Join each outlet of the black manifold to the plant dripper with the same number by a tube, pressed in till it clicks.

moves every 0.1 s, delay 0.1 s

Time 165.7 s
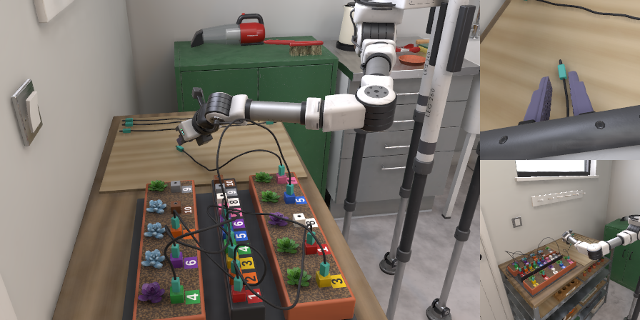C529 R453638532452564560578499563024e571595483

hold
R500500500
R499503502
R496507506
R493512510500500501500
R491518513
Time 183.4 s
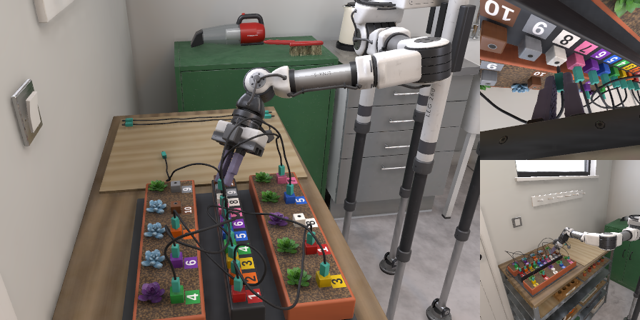C529 R482627452463576447582500442011e594567479

R500517500501500499500
R500523499502500498500
R500527499503500498500
R500526499
hold
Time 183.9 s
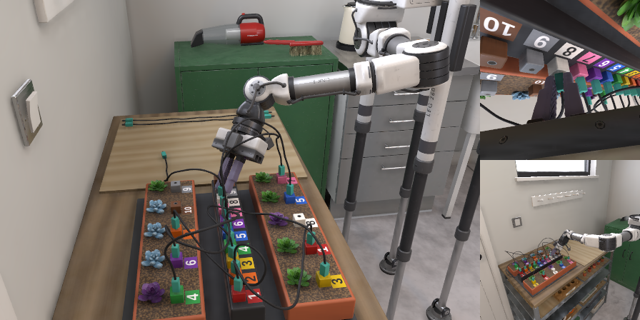C529 R482630452462575447582501442011e594570479

R499522499
R500516500503500497500
R500507500502500498500
R500500500501500498500
R500498500
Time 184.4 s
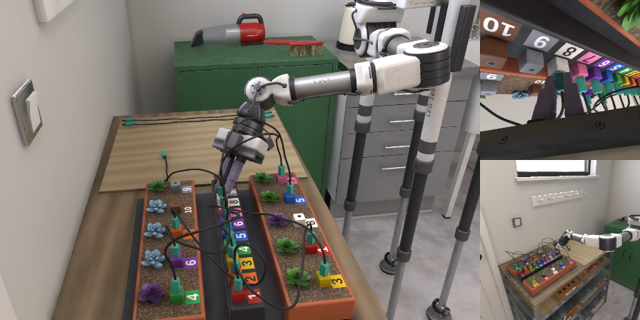C529 R482630452462576447582501442011e594569479

hold
hold
R500498500500500500513
hold
hold
hold
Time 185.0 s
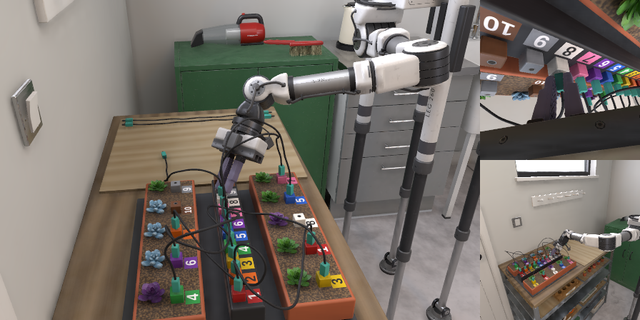C529 R482630452463577448582500442011e594568479

hold
hold
R501499502
R503495505
R506488508501499500500
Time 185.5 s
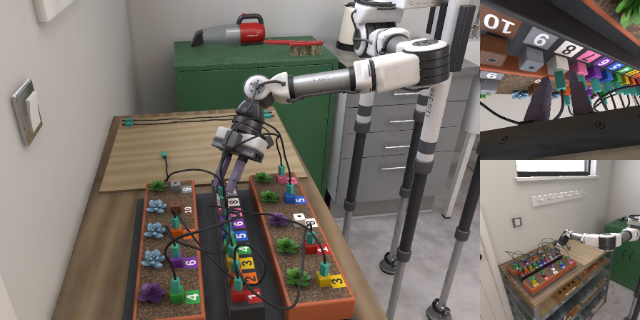C529 R483629453463576447582500442024e594567479

R508481512503498500500e509493501
R507474514506497499500e505488502
R505471513511496498500
R501469513514494498500
R496469514516493498500
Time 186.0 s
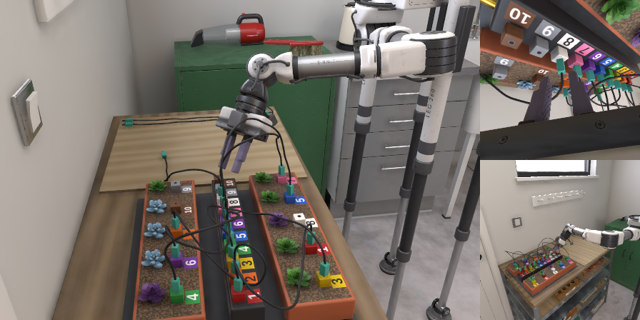C529 R486617459467583455585505447024e596560480

R491471518517493497500
R486475521518492497500
R481480524518492498500
R478486527517492498500
R477492529517493497500
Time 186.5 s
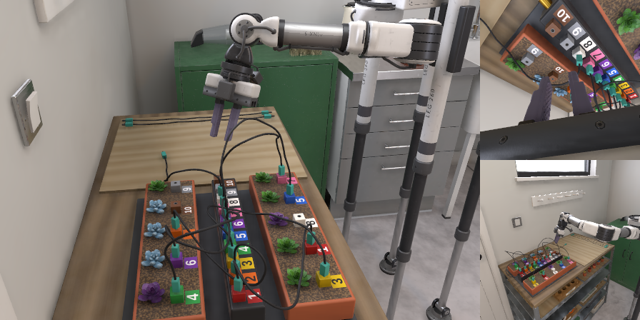C529 R480604469476595479592515463024e582556481

R476495530517493497500
R475498530517492498500
R475501530517492498500
R475504530517493498500
R475507530517493498500
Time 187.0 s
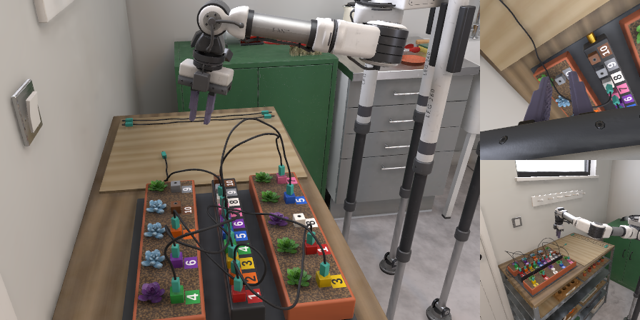C529 R467602485482598506596518481024e565560484

R476511529517493498500
R477515528517493498500
R478518526517492498500
R479520525517492497500
R480523524517493497500
